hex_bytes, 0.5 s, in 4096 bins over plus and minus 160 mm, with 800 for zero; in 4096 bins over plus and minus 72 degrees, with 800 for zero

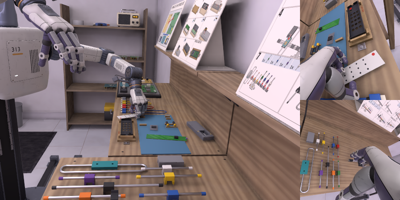R -211 95 589, 0 100 0, 93 0 -38, 96, tips 15 -12 123, 21 106 124, 4 106 125, -13 107 122, -28 104 102. L -59 429 1141, -7 100 3, -40 -5 92, 30, tips 16 -16 107, 16 -78 107, 6 -43 74, -10 -40 66, -21 -39 60. Base. Camera 1210, 1 28 96, 100 -5 0

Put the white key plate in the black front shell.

800800800800800800000800800800800800800800800800800800800800800800800800800800800800C9080C7AB7F880386B7F18008007D88007F27E77FD8077EC800800800
